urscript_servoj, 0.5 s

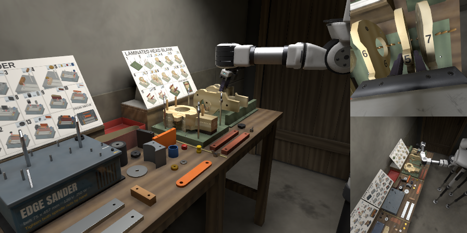R joints -21 89 92 94 110 84 -77, 801 -233 943, 34 2 -94, 5 -100 0, 28. Torso joints 690. Base. Camera 110 920 1248, 64 -69 -33, -74 -67 -2
servoj([-0.3698, 1.5552, 1.6000, 1.6458, 1.9220, 1.4618, -1.3488])
rq_move(189)
set_torso([0.690])
set_base([0.000, 0.000, 0.0000])

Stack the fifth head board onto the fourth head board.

servoj([-0.3719, 1.5764, 1.5791, 1.6498, 1.8995, 1.4801, -1.3440])
rq_move(254)
